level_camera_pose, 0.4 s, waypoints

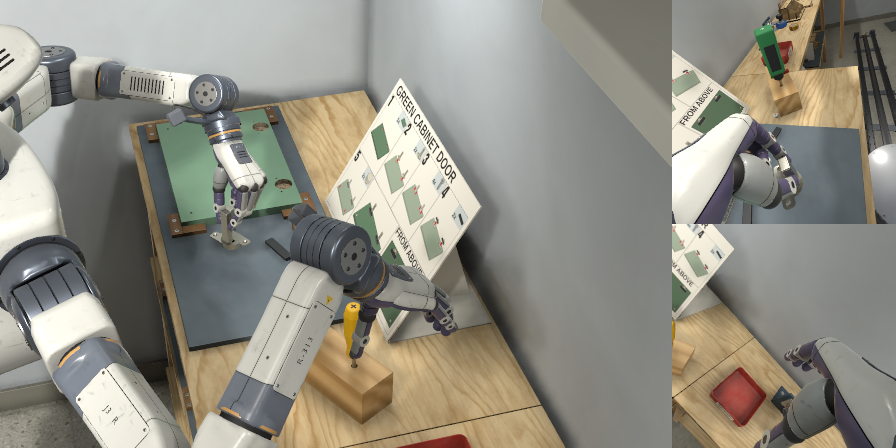R 73 982 1032, 0 100 0, 86 0 51, 96, tips 15 -12 123, 21 106 124, 4 106 125, -13 107 122, -28 104 102. L -196 1182 1529, -23 94 -25, -74 -1 68, 5, tips 15 -32 124, 16 -59 125, 6 -44 67, -10 -40 59, -21 -40 54. Base. Camera 1328, 0 61 79, 100 0 0
R518746508500600500586500551096t500500500i500500500m500500500r500500500l500500500 L451796632477594475426499568005t500500500i500500500m500500500r500500500l500500500 B500500500

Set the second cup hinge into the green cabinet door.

L453788659494594466401500517000t501490497i502508497m500499496r500499498l500499499
